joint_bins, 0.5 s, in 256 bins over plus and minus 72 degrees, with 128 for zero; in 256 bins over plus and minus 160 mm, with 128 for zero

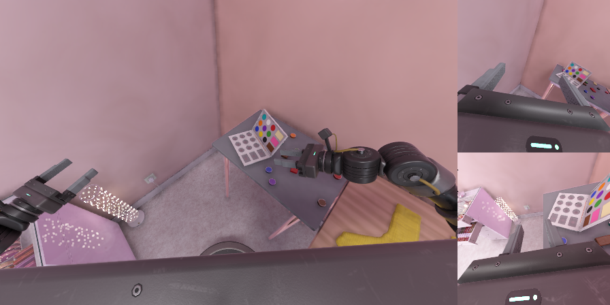R joints 19 62 -21 142 -48 -16 -92, 424 -203 218, 51 71 -49, 78 -62 -10, 44. L joints -27 30 56 132 -54 9 -116, 391 435 255, 91 -41 -7, -40 -91 9, 110. Torso joints 740. Camera 124 -4 648, 61 -3 -79, -6 -100 0

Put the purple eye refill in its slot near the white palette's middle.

123 113 112 112 117 97 115 101 128 128 128 128 128 128 128 255 128
